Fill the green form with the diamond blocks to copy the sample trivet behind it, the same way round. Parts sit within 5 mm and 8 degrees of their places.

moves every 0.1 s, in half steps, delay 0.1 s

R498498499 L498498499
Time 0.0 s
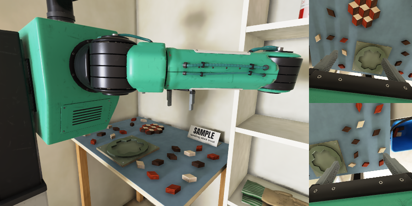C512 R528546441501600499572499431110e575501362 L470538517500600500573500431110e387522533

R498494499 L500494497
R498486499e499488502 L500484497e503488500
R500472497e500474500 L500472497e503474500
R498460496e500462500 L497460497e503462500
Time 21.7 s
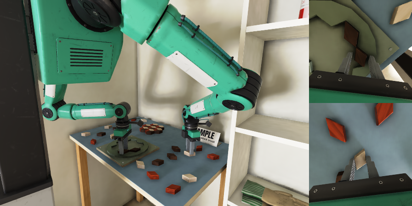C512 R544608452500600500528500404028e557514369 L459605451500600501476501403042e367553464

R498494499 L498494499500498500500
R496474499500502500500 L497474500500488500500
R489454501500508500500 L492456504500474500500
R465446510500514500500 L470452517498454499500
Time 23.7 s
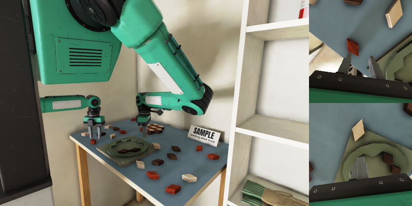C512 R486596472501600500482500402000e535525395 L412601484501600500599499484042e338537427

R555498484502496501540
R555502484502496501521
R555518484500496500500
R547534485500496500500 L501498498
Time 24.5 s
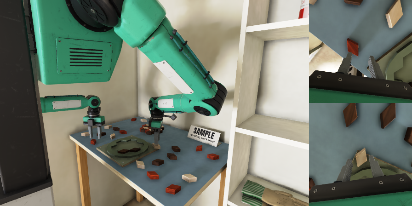C512 R502601467500600500486500401042e542523387 L411601484501600500599499484042e337537427

R495506496501502498500
R494512495500504497500
R494512495
R497510497
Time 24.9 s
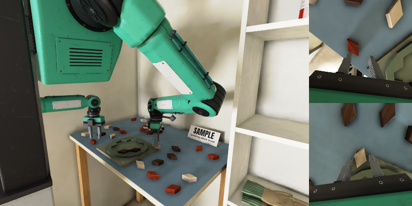C512 R501603467501600500484500401042e541524388 L411601484501600500599499484042e337537427

R498510499
R500508497
R500504497
hold
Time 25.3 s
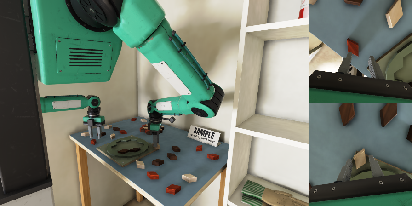C512 R501605467501600500484500401042e540525388 L411601484501600500599499484042e337537427

hold
hold
R500498497500500500460
R500498497500500500460
R501498498500500500472
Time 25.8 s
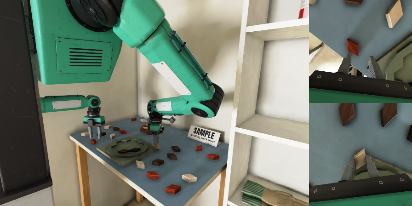C512 R501605467501600500484500401028e540525388 L411601484501600500599499484042e337537427

hold
R498486499 L500498497500498500500
R496464499502502501500 L498498499500496500500
R482452503502504501500 L494500500500492500500
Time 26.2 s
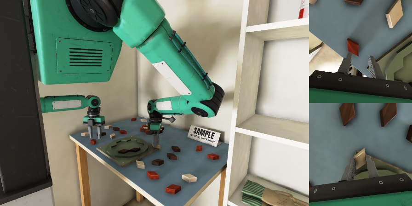C512 R501602467501600500483500401028e541524388 L411601484501600500599499485042e338537427

R457456511500506500500 L489502504502488501500
R432470518500506500500 L485502505502484501500
R420486524500506500500 L481502510501484498500
R421502522499506502500e448520537 L481502510501484498500
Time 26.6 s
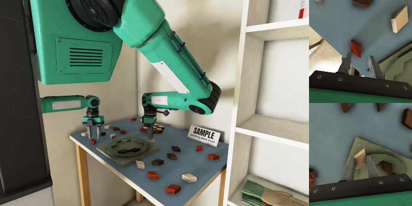C512 R489596471501600500479500402028e536524394 L409602486501600500600499496042e338537424

R431512520500506503500e448522530 L485502508500486500500
R454512514502504501500 L492502504
R479506506 L496500499500496500500
hold
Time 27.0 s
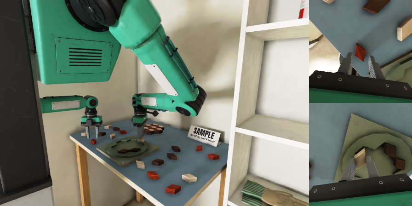C512 R479598475500600500476500403028e529527399 L406602487501600500600499502042e339537423

L500498497
hold
hold
R497506497500502497500 L499504502
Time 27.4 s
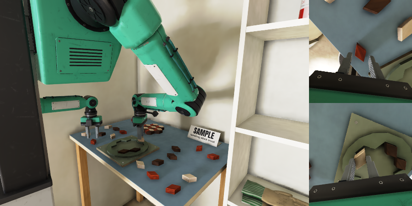C512 R479598475500600500476500403028e529527399 L406602487501600500600499503042e339537423

R495514496501502496500 L499510502502502501500
R495528496 L499516502
R500536497 L500516497
R503528497 L501516496
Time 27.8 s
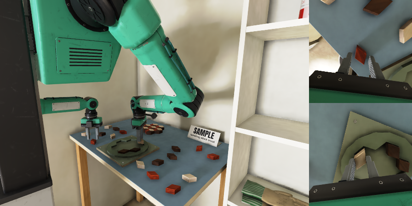C512 R478604475502600500476501403028e526528399 L406605488500600501600500502042e339538423

R504512498 L501512498
L501506498
L500500497
hold
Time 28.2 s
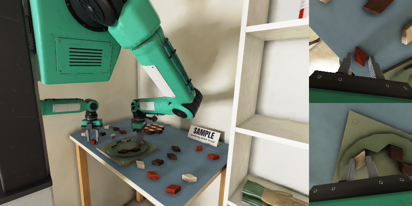C512 R478605475502600500476501403028e526529399 L406607488500600501600500502042e340538423

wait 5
L501498496
hold
L500498497
hold
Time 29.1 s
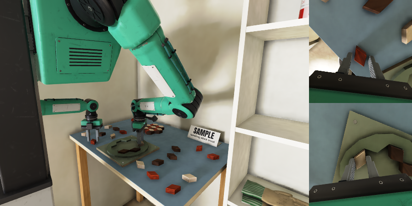C512 R479605475502600501476501403028e526529399 L406607488500600501600500502042e340538423

R500500497500500500514 L498498499500500500460
L500498497500500500460
L500498497500500500460
hold
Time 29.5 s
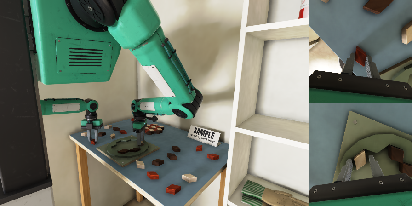C512 R479605475502600500476501403042e526529399 L406607488500600500600500502028e340538423

R500484497 L500486497500504500500
R503462497500498500500 L503464497500510500500
R522450495 L518448489501520498500
R553458487500496500500 L540450474500532500500
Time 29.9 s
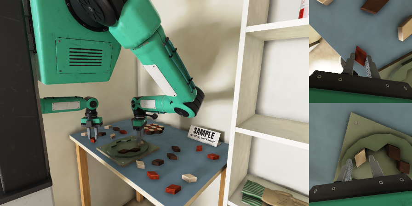C512 R480599475502600500477501403042e529526398 L408601487501600501600499494028e338537425

R582472481 L561460462500540500500
R599488476500496500500e555482457 L576472457500542500500
R605502479500496500500e549486455 L580482452500542500500
R603516478 L580492452500542500500
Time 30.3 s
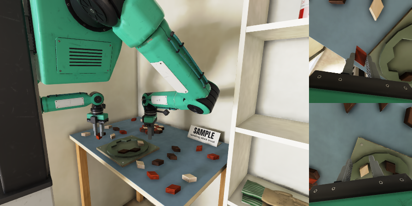C512 R499596471502600500479501402042e540522390 L422595479500600501594500465028e341540432

R603524478500496500500 L577498453498542499500
R606528477 L579502454498542499500
R598528478502496501500 L574506456500540500500
R581524482 L564514462500534500500
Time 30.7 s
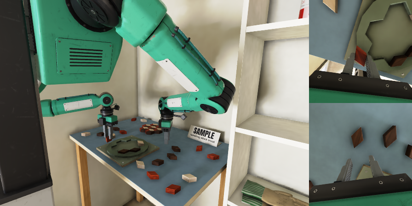C512 R521602466501600500482501402042e548520382 L438596470500600501579500439028e350547440

R556516487500498500500 L542516473500524497500
R525506492 L517508486500512497500
hold
R496496499 L498498499
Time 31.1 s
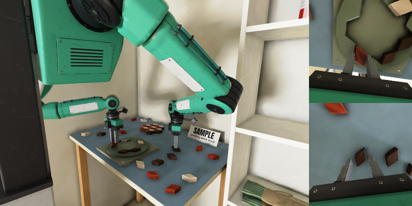C512 R528605464501600500483500402042e549519379 L444598466501600501572500430028e353549442

hold
R497502500 L500500500
R494508500 L497504500
R493510499 L496516502500500503500
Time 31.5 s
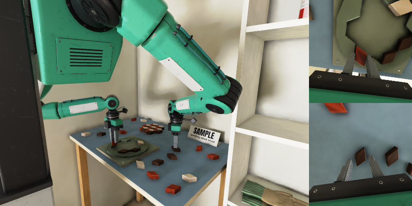C512 R528605465501600500483500402042e549519380 L444598466501600501572500431028e353549442

R496510499 L496532499
R498510499 L498534499500500500500
R500508497 L497520497
R500504497 L496506499
